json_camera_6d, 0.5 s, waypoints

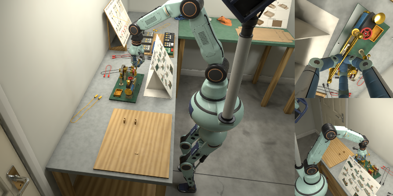R -71 -214 1476, -3 77 64, -99 -13 11, 0, tips 0 -11 146, 5 3 147, -7 3 146. Base. Camera 1853, 3 -76 -65
{"arm": {"position": [-0.071, -0.214, 1.476], "rotation": [-0.164, 0.629, -0.760, -0.986, -0.130, 0.106], "gripper": 0.000, "thumb": [0.000, -0.011, 0.146], "index": [0.005, 0.003, 0.147], "middle": [-0.007, 0.003, 0.146]}, "base": [0.000, 0.000, 0.000]}

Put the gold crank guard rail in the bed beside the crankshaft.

{"arm": {"position": [-0.061, -0.194, 1.607], "rotation": [-0.165, 0.636, -0.754, -0.986, -0.133, 0.104], "gripper": 0.000, "thumb": [0.000, -0.005, 0.143], "index": [-0.006, -0.003, 0.140], "middle": [0.003, -0.001, 0.141]}, "base": [0.000, 0.000, 0.000]}
